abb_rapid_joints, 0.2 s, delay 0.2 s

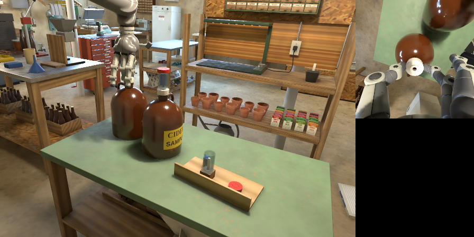R joints -52 62 -55 72 26 84 115, 681 268 269, 0 0 -100, -79 -61 0, 38, tips 0 -32 176, 30 94 176, 0 29 177, -30 99 175. Torso joints 903. Base. Camera 121 -600 538, 65 64 -41, 72 -69 4
MoveAbsJ [-52.4,61.8,-55.0,71.6,25.5,83.8,115.5], vmax, fine, tool0;
g_MoveTo 38.4;
Set_thumb [0.0,-32.3,175.7];
Set_index [30.3,94.3,176.2];
Set_middle [0.0,29.5,177.4];
Set_ring [-30.3,99.2,175.0];
Set_torso [903.2];
Set_base [0.0,0.0,0.0];

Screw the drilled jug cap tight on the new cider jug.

MoveAbsJ [-55.3,66.4,-63.5,71.2,31.4,89.5,145.2], vmax, fine, tool0;
g_MoveTo 23.1;
Set_thumb [0.0,-16.6,170.7];
Set_index [30.3,94.1,176.3];
Set_middle [0.0,6.0,169.5];
Set_ring [-30.3,99.1,175.1];
Set_base [-0.1,0.0,0.0];
